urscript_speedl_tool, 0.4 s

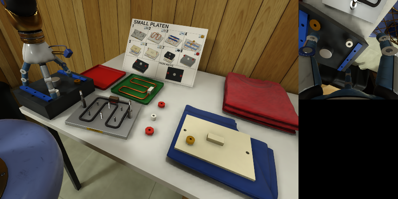R -336 302 469, 0 100 1, -44 1 -90, 142, tips 0 -83 146, 71 41 146, -71 41 146. Camera 416, 4 60 80, 100 -7 0

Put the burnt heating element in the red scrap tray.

speedl(in_tool([0.100, -0.066, -0.036, 0.00, 0.01, -0.10]), a=5)
rq_move(48)
set_thumb([0.000, 0.035, 0.001])
set_index([-0.036, -0.021, 0.001])
set_middle([0.035, -0.021, 0.001])
